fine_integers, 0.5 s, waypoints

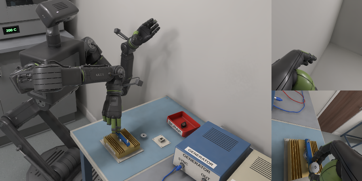R 458 -157 71, 1 0 -100, 44 -90 0, 26, tips 14 26 124, 24 66 126, 6 67 125, -10 43 56, -22 42 51. L 418 145 393, 44 -83 33, -48 -53 -69, 96, tips 15 12 123, 21 -106 124, 4 -106 125, -13 -107 122, -28 -104 102. Base. Camera 861 -874 756, -35 78 -52, 90 44 5
45836,-15691,7101,30586,7063,89,2567,1449,2558,12393,2417,6589,12553,617,6660,12488,-1033,4251,5601,-2198,4213,5080,41790,14463,39277,9908,-13950,23839,9600,1511,1198,12309,2110,-10568,12423,402,-10622,12529,-1251,-10690,12154,-2809,-10440,10220,0,0,0

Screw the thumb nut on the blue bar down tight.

45804,-15633,7106,30321,8149,47,3368,1474,2269,12390,2432,7172,12557,617,7078,12497,-1016,4028,6428,-2115,3872,5696,41812,14469,39265,9912,-13965,23832,9600,1502,1195,12310,2112,-10562,12425,398,-10616,12531,-1257,-10692,12153,-2813,-10436,10223,2,8,0
